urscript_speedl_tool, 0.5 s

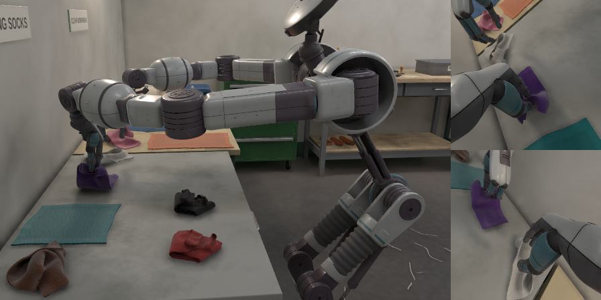R -454 468 1669, 0 100 0, -80 0 -60, 49, tips 21 23 153, 30 93 154, 6 93 154. L -455 498 1379, 2 93 -36, 2 -36 -93, 7, tips 23 -44 153, 30 -71 154, 6 -73 154. Base. Camera 1394, 0 30 95, 100 -1 0

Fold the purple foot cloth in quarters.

speedl(in_tool([-0.039, -0.080, -0.009, 0.00, 0.00, 0.00]), a=5) # right
rq_move(149) # right
set_thumb([0.000, 0.000, 0.000]) # right
set_index([0.000, 0.000, 0.000]) # right
set_middle([0.000, 0.000, 0.000]) # right
speedl(in_tool([0.005, -0.074, -0.016, -0.37, 0.05, -0.11]), a=5) # left
rq_move(255) # left
set_thumb([0.000, 0.000, 0.000]) # left
set_index([0.000, 0.000, 0.000]) # left
set_middle([0.000, 0.000, 0.000]) # left
set_base([0.000, 0.000, 0.000])
